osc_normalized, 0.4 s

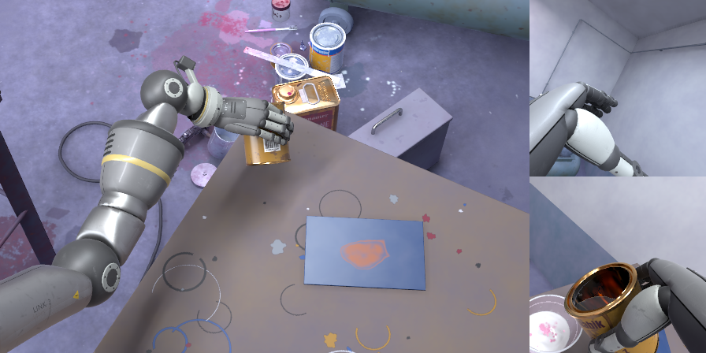R 742 -296 117, 29 -25 -93, 34 -88 34, 68, tips 14 0 105, 17 82 106, 3 80 106, -11 78 102, -23 79 90. L 518 -111 656, 25 -95 -16, -92 -19 -35, 81, tips 13 10 103, 18 -89 104, 3 -89 105, -11 -90 102, -24 -88 86. Camera -14 -712 1323, 47 26 -84, 47 -88 -1

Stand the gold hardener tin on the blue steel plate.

[-0.099, -0.079, -0.084, 0.179, -0.253, 0.001, -0.33, 0.000, 0.000, 0.000, 0.000, 0.000, 0.000, 0.000, 0.000, 0.000, 0.000, 0.000, 0.000, 0.000, 0.000, 0.000, 0.000, 0.000, 0.000, 0.000, 0.000, 0.000, -1.00, 0.000, 0.000, 0.000, 0.000, 0.000, 0.000, 0.000, 0.000, 0.000, 0.000, 0.000, 0.000, 0.000, 0.000, 0.000]
